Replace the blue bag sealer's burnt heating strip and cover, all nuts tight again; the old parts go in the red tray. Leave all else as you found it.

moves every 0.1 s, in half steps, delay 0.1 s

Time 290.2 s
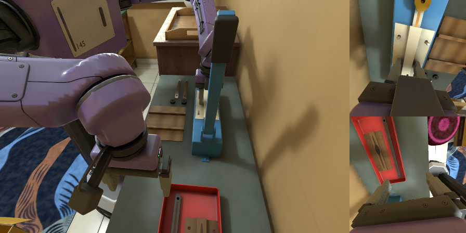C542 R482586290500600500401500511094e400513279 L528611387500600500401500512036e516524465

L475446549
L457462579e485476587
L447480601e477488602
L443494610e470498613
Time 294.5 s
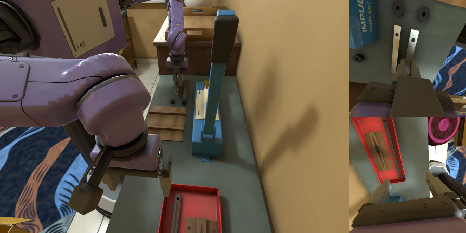C542 R482586290500600500401500511094e400513279 L500625442500600500401500512015e492532517

L513448479
L527426457e521480481
L539420439e540470461
L549420424e554462442
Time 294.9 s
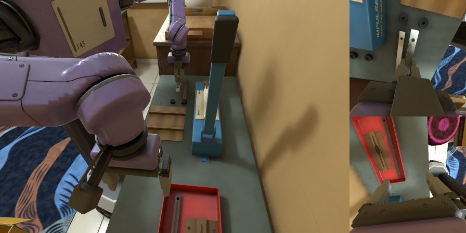C542 R481585290500600500401500511094e400513279 L504614436500600500401500512015e495528514

L556424416e557456431
L559438409e560460418
L562456403
L567474398
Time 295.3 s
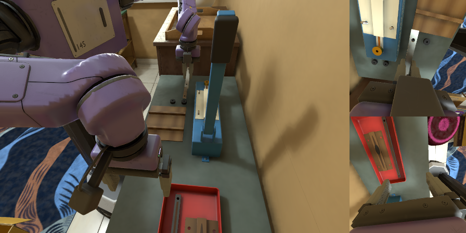C542 R482585290500600500401500511094e400513279 L514602421500600501401500512015e506521500

L567490395
L569496394e541496394
L569498394e533504396
L567498398e526512400
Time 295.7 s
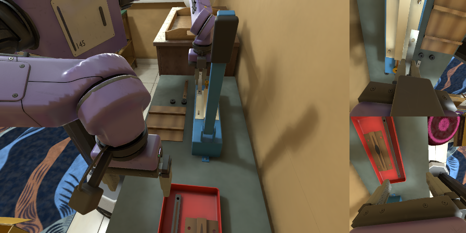C542 R482586290500600500401500511094e400513279 L526601402499600501401499512015e514519480

L562500406
L548508427
L534518451
L520530475
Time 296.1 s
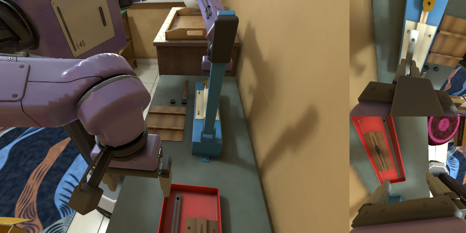C542 R482586290500600500401500511094e400513279 L534602388499600501401499512015e516521465

L511532491
L504524500
hold
hold
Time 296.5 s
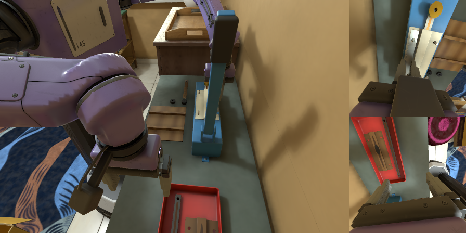C542 R482586290500600500401500511094e400513279 L536606386500600500401500512015e516523463

hold
L498502501
L499504503
L499508503
L501510502
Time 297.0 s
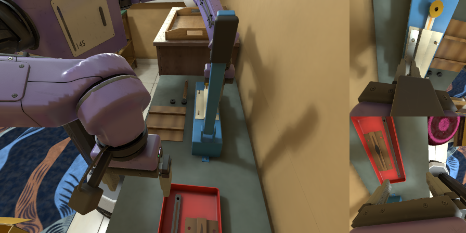C542 R482586290500600500401500511094e400513279 L535607387500600500401500512015e516524463

L500510500
L500512500
L500512500
L501512502
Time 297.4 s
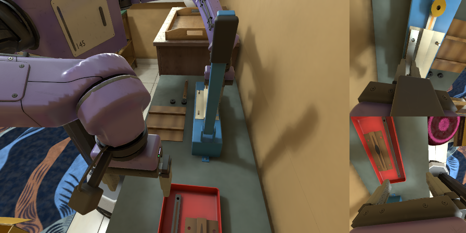C542 R482586290500600500401500511094e400513279 L536609387500600500401500512015e517524463

L503510501
L503510501
L502510499
L500508500
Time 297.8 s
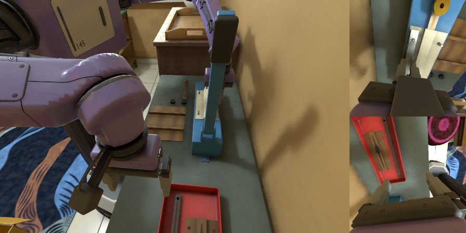C542 R482586290500600500401500511094e400513279 L536611387500600500401500512015e517525462

L500506500
hold
hold
L500502500500500500510
L500502500500500500505
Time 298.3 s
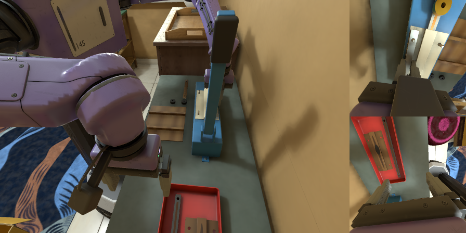C542 R482586290500600500401500511094e400513279 L536611387500600500401500512015e517526462

hold
hold
L498494501
L498470501e499492507
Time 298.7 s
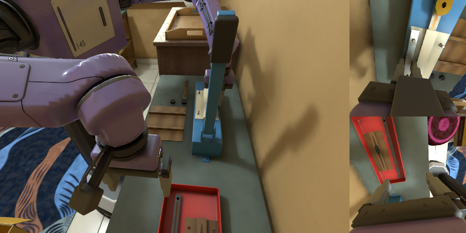C542 R482586290500600500401500511094e400513279 L536612387500600500401500512020e517526462

L497444506e497478520
L482440538e494472551
L463454573
L450476602
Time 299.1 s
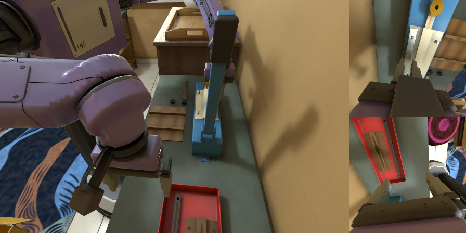C542 R482586290500600500401500511094e400513279 L534604390500600500401500512020e516521470

L443490615500500500510
L441498618e463500622
L439500619501500502500
L439502619
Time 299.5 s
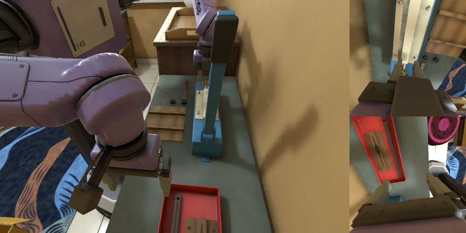C542 R482586290500600500401500511094e400513279 L525601410501600499401501512030e510520491

L439506619
L442524613
L448546603
L458576581
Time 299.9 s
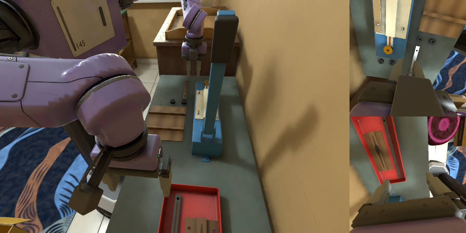C542 R482586290500600500401500511094e400513279 L515603430501600499401501512030e498524511

L469594559
L479588537
L486568524e496522505
L493538513e497514504
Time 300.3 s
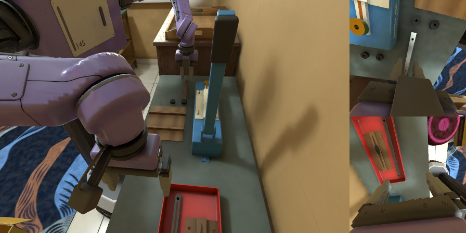C542 R482586290500600500401500511094e400513279 L510618440500600500401500512030e494529515

L497516506e499508503
Le500502500
hold
hold
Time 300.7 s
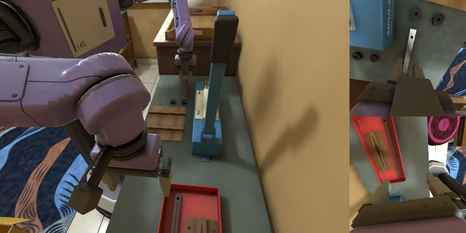C542 R482585290500600500401500511094e400513279 L509622441500600500401500512030e494531515

L502514499
L502528499
L500538500
L500538500
L500534500
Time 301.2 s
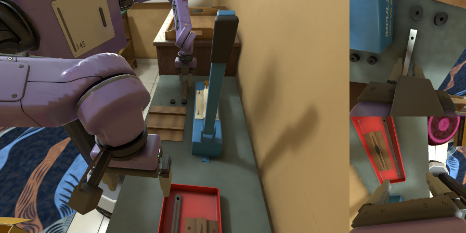C542 R482586290500600500401500511094e400513279 L509626441500600500401500512030e496531513

L500528500
L500518500
hold
hold
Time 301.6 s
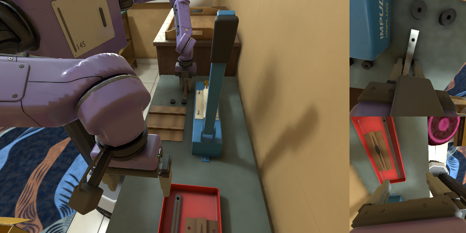C542 R482586290500600500401500511094e400513279 L509631441500600500401500512030e497532512

hold
L500500500500498500479
hold
hold
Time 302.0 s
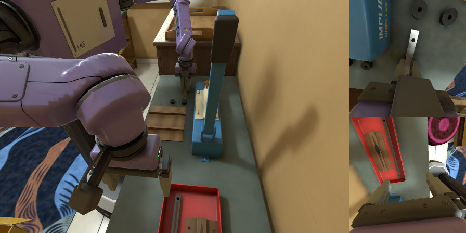C542 R482586290500600500401500511094e400513279 L509631441500600500401500511015e497532512

hold
L500492500
L500480500
L500470500500500500504
L500466500
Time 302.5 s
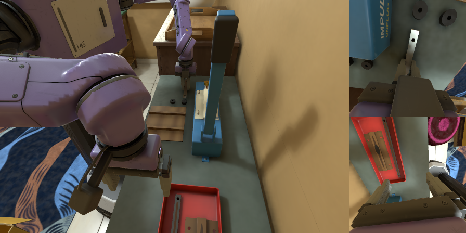C542 R482586290500600500401500511094e400513279 L509629441500600500401500511015e496531513

L500472500
hold
L500494500
L500498500
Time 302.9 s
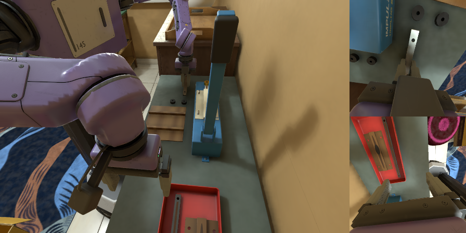C542 R482586290500600500401500511094e400513279 L509625441500600500401500511015e495531514

hold
hold
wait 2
L502472495
L505442484e495492507
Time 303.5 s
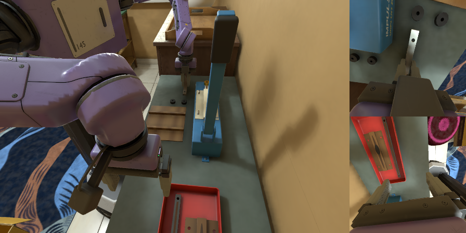C542 R482586290500600500401500511094e400513279 L509624441500600500401500511015e495530514

L508412466
L509402447
L515408425500502500500
L520422406
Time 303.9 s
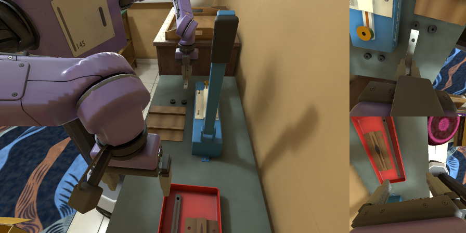C542 R481585290500600500401500511094e400513279 L511608433500600500401500511015e498526511

L524450392
L526472382e567470387
L526488375e561482376
L525496373e551492375
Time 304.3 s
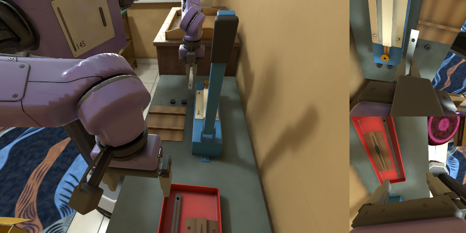C542 R482586290500600500401500511094e400513279 L515601413500600501401500512015e510519492

L525498378e539496382
L523500386e528502395
L518506410
L513516438
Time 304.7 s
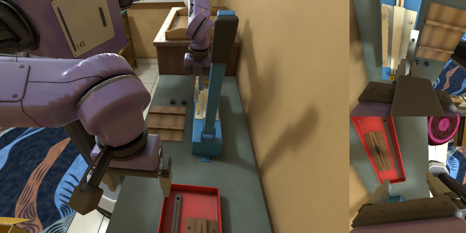C542 R482586290500600500401500511094e400513279 L519601393500600501401500512015e515519472

L509528467
L505532488
L501524497
L501514502
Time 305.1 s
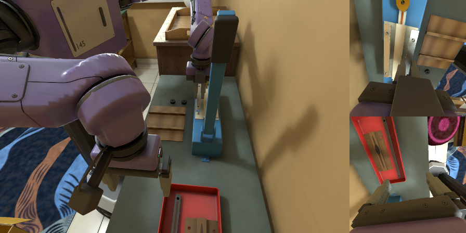C542 R482586290500600500401500511094e400513279 L520606388500600500401500512015e516521467

hold
hold
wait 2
L500500500
L500504500
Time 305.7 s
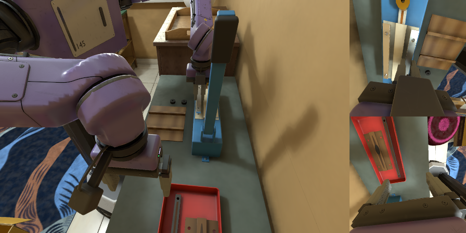C542 R482586290500600500401500511094e400513279 L520606388500600500401500512015e516521467

L500508500
L500510500
L500512500
L500512500
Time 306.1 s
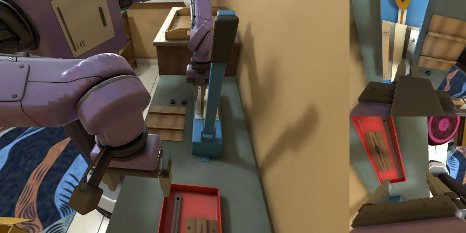C542 R482586290500600500401500511094e400513279 L520608388500600500401500511015e516522466

L497512499
L497510499
L497510499
L498510501
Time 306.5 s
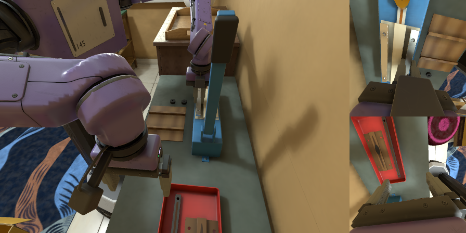C542 R482586290500600500401500511094e400513279 L520610388500600500401500511015e516523466

L498508501
L498508501
hold
hold
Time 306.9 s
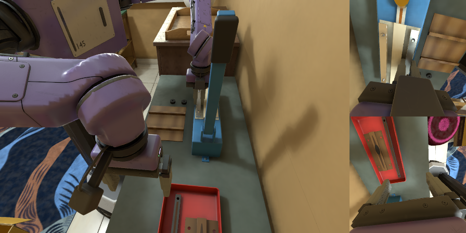C542 R482586290500600500401500511094e400513279 L520612388500600500401500512015e516523465

hold
L498500501500500500510
L498500501500500500505
L500500500500500500500
hold
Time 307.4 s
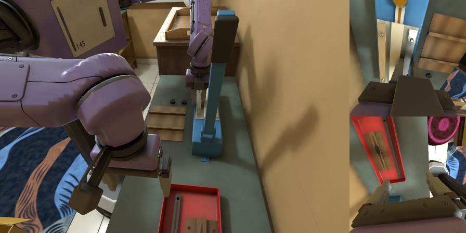C542 R481586290500600500401500511094e400513279 L520612388500600500401500512020e516523465

L502488499e499500507
L500464500e498488513
L492446514
L478444538
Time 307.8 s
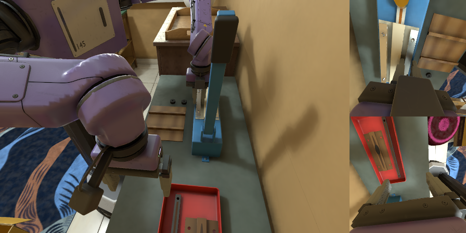C542 R482586290500600500401500511094e400513279 L520608388500600500401500512020e516522467

L464460566
L452484587e482486586
L450514590e481504584
L453546584e484524569
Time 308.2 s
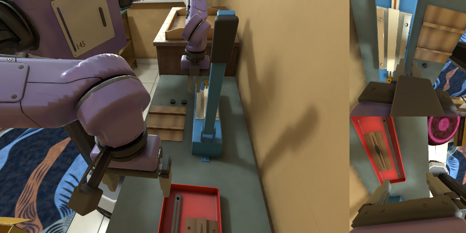C542 R482586290500600500401500511094e400513279 L514602400500600499401500512020e513518481

L461570566501500502515e489536550
L471584546e496542525
L481580531e500538512
L488566520e501534502
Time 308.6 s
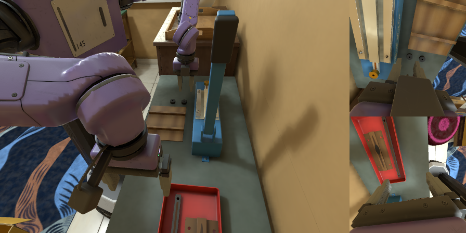C542 R482586290500600500401500511094e400513279 L507614411500600500401500512035e512525487

L493544513
hold
hold
hold
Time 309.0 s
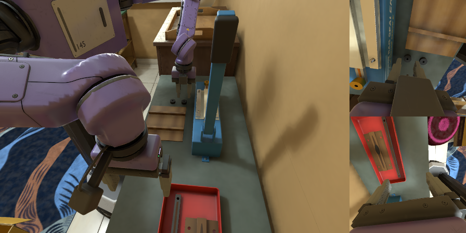C542 R482586290500600500401500511094e400513279 L506621413500600500401500512035e512528487

hold
L500514500
L500528500
L500538500
L500538500
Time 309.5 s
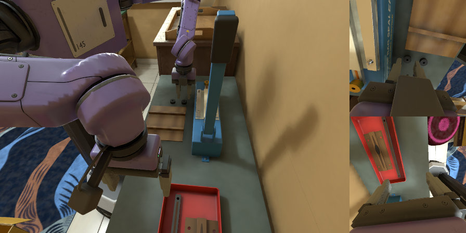C542 R482586290500600500401500511094e400513279 L506624413500600500401500512035e513529486

L500536500
L500530500
L500520500
hold
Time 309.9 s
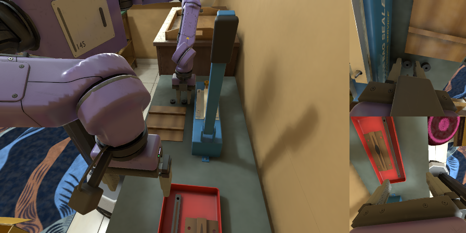C542 R482586290500600500401500511094e400513279 L506630413500600500401500512035e513532484

hold
hold
L500498500500500500484
hold
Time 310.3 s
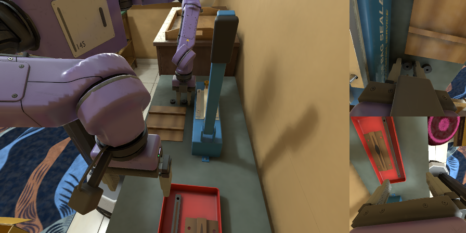C542 R482586290500600500401500511094e400513279 L506631413500600500401500512030e513532484

hold
L500500500
L500492500
L500480500500500500495
L500470500e499488510
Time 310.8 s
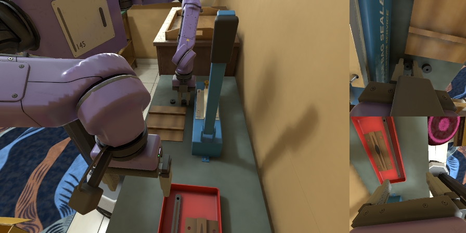C542 R482586290500600500401500511094e400513279 L506630413500600500401500512024e513531484

L500466500e495488512
L500474500
L500484500
hold
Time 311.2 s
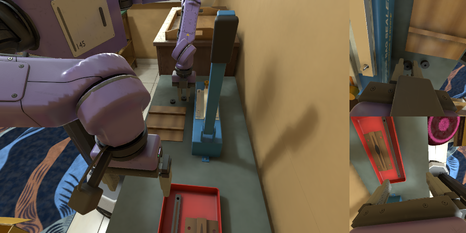C542 R482586290500600500401500511094e400513279 L506625413500600500401500512024e513529486

hold
hold
L501472497500486500500
L503442494499468498500
L509410483499434498500e495448503
